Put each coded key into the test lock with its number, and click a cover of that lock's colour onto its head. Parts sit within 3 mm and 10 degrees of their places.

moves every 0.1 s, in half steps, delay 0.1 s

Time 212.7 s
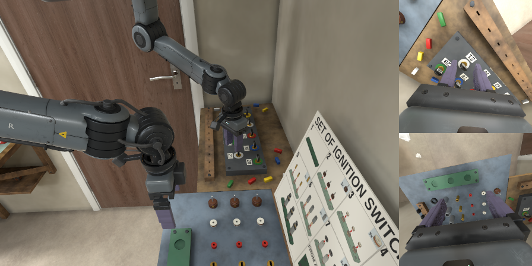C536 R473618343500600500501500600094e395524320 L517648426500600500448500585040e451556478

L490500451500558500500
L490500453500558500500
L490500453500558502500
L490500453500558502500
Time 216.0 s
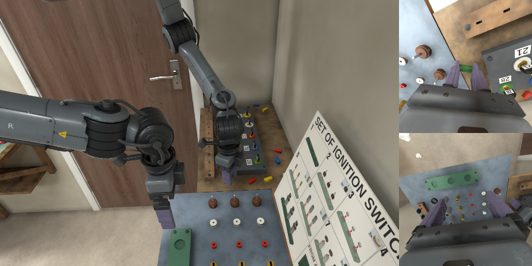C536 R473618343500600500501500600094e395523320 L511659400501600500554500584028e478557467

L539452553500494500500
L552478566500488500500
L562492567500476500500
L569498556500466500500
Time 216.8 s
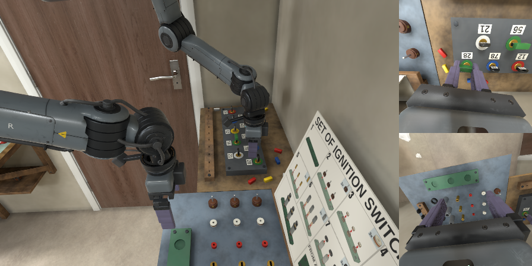C536 R473618343500600500501500600094e395523320 L534650419500600500515500599028e475557474

L518510504502480500500
hold
L500500500
hold
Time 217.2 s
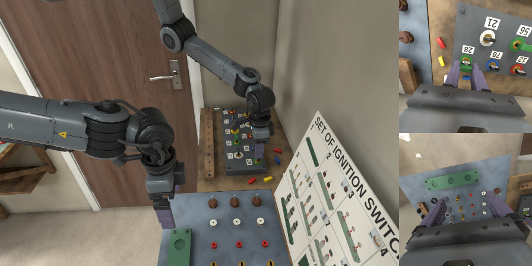C536 R473618343500600500501500600094e395523320 L538652419500600501502499600028e477557471

hold
hold
L500502502
L502504502
L502508502
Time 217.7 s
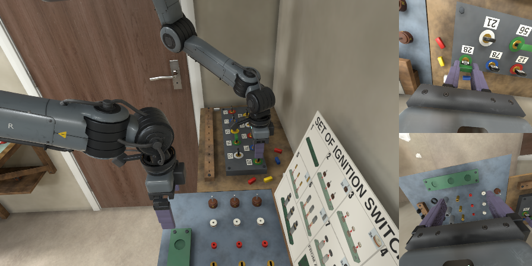C536 R473618343500600500501500600094e395523320 L538652420500600501502499600028e477557471

L500512500
L500516500e512498503
L498518500e512496501
L500518500
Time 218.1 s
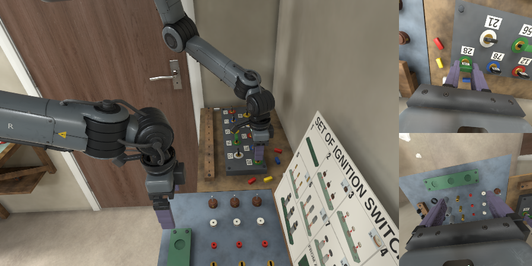C536 R473618343500600500501500600094e395524320 L538655420500600501503499600028e479556470

L496520500500500500500
hold
hold
L494502503
L494486503
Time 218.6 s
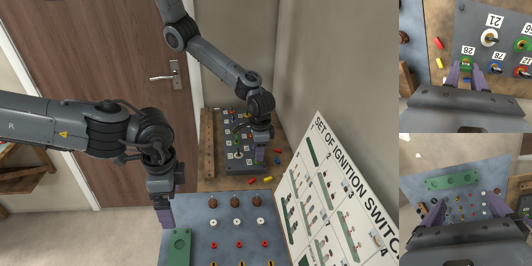C536 R473618343500600500501500600094e395524320 L538655420500600501503499600028e479556470

L498484500
L500492500
hold
hold
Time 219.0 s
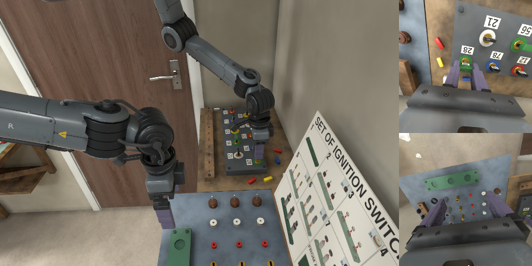C536 R473618343500600500501500600094e395523320 L538653420501600501503499600028e478556471

hold
L500508500
L500516500500500500511
L500512500
hold
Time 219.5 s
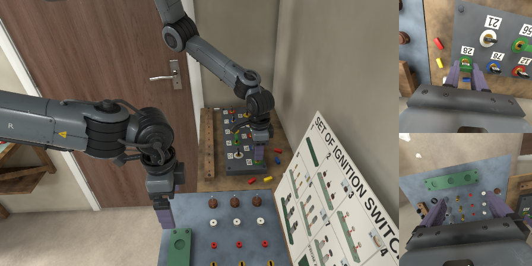C536 R473618343500600500501500600094e395523320 L538655420501600501503499600028e479556471

hold
L500496500500500500484
L500472498
L500448496500498500500
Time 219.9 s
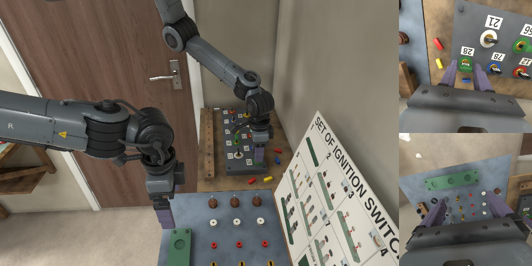C536 R473618343500600500501500600094e395523320 L538655420501600501503499600039e479556471

L505434486498490500500
L509434469500482500500
L517454444500470500500
L524480428500460502500
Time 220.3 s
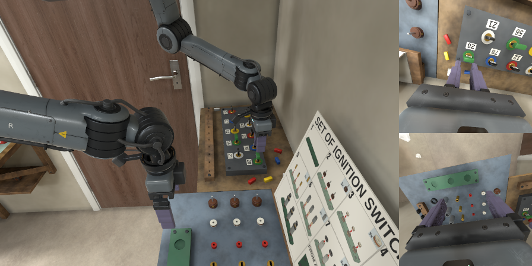C536 R473618343500600500501500600094e395523320 L539642416501600500495500600024e474557469

L522500434500464502500
L518510450500472500500
L508510475500484500500
hold
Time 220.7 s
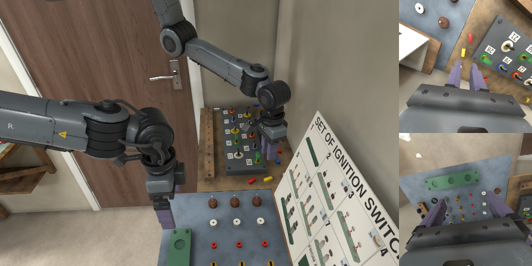C536 R473618343500600500501500600094e395523320 L543641403500600500469500595024e479556458

hold
hold
R500502500
R500510500e500510500 L500510500e505510506
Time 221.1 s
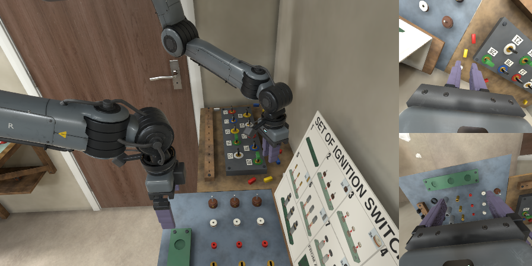C536 R473618343500600500501500600094e395523320 L544641402500600500467500594024e480556457

R500524500e500526500 L500526500e505526506
R500538500e500538500 L500538502e500538502
R498548500e502544500 L500548500e500540498
R500552500e504546500 L500552498e502540498
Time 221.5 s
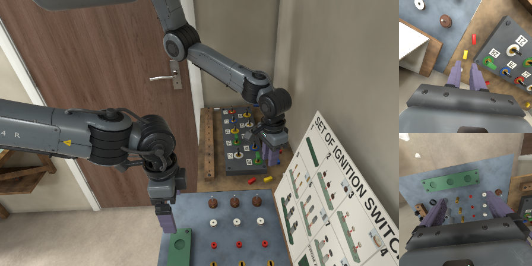C536 R473624343500600500501500600094e395529320 L544646402500600500467500594024e480561458

R500544500e502542500 L500544498e502540500
R500540500e500540500 L500538500e500540502
R500536500e498538500 L500536502e498540502
R500526500e496534502 L500526500e494542503
